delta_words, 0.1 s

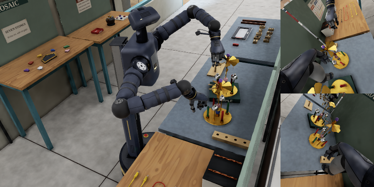R 213 879 1047, 0 100 0, 83 0 56, 23, tips 15 27 125, 23 66 126, 6 65 125, -10 41 65, -22 39 59. L 375 791 1367, 1 100 0, 0 0 100, 36, tips 14 -21 125, 23 -72 126, 6 -72 125, -10 -40 66, -21 -39 60. Base. Camera 1103, -6 58 81, 99 11 0

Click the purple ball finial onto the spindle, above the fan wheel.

R right 0 tipaway 0 open 1t500499500i500500500m500500500r500500500l501500499 L left 2 down 2 away 59 ccw 6t500500500i500500500m500500500r500500500l500500500 B500500500
